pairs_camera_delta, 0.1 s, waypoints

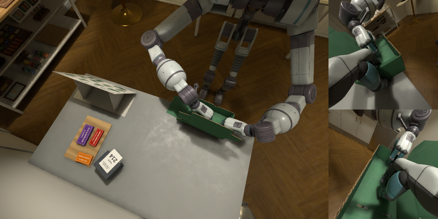R 249 50 1069, 6 38 92, 84 49 -25, 19, tips 21 38 153, 30 78 154, 6 78 154. L 387 118 1031, -1 36 93, 89 43 -16, 16, tips 20 -40 152, 30 -76 154, 5 -76 153. Base. Camera 1893, -5 -38 -93

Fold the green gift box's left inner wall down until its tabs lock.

R: position x=+1 y=+5 z=+11 rotation rx=-0.4 ry=+0.5 rz=-0.3 grip=+3 thumb thumb_x=-2 thumb_y=-3 thumb_z=+0 index index_x=+0 index_y=+1 index_z=+1 middle middle_x=+0 middle_y=+0 middle_z=+0 | L: position x=+1 y=+2 z=+1 rotation rx=+0.1 ry=+0.1 rz=+0.0 grip=+1 thumb thumb_x=+1 thumb_y=-2 thumb_z=+1 index index_x=+0 index_y=-3 index_z=+1 middle middle_x=+0 middle_y=-2 middle_z=+1 | base forward=+0 left=+0 turn_left=+0.0
